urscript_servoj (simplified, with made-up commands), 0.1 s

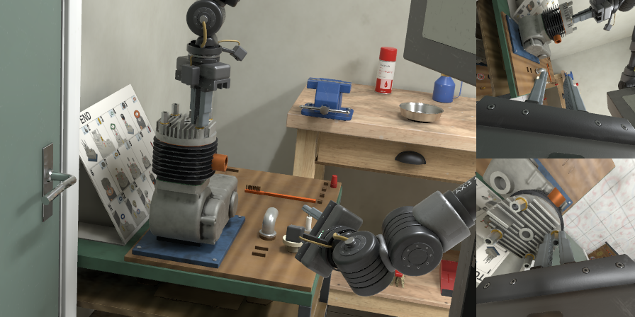R joints 103 5 -125 69 -62 24 -51, 621 -120 1118, 0 0 -100, -45 89 0, 12. L joints 55 45 -98 64 5 67 -68, 537 224 1031, 1 -100 -9, -53 -8 84, 30. Torso joints 932. Base. Camera 1110 1360 1542, -35 -89 -31, -94 34 8
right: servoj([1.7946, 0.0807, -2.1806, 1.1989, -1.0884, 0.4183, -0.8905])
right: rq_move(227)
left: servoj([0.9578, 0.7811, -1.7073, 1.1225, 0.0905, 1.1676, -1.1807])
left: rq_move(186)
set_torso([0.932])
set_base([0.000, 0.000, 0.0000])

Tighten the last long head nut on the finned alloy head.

right: servoj([1.7491, 0.1007, -2.0668, 1.1631, -1.1951, 0.3519, -0.4512])
right: rq_move(255)
set_base([0.000, 0.000, 0.0002])
